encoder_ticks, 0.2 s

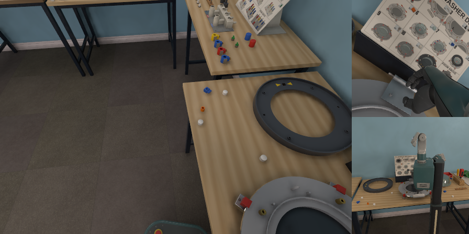R joints 89 135 -122 130 16 -61 101, 169 -568 907, 7 -15 -99, 24 -96 16, 25, tips 15 28 124, 23 66 126, 6 69 126, -10 41 60, -22 40 54. Torso joints 731. Base. Camera 120 4 1441, 57 8 -82, 13 -99 0
3055,3587,665,3525,2232,1355,3192,25,15,28,124,23,66,126,6,69,126,-10,41,60,-22,40,54,731,0,0,2048

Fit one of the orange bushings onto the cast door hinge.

3032,3581,666,3538,2224,1352,3219,24,14,27,124,23,66,126,6,67,126,-10,40,65,-21,38,57,730,0,0,2048
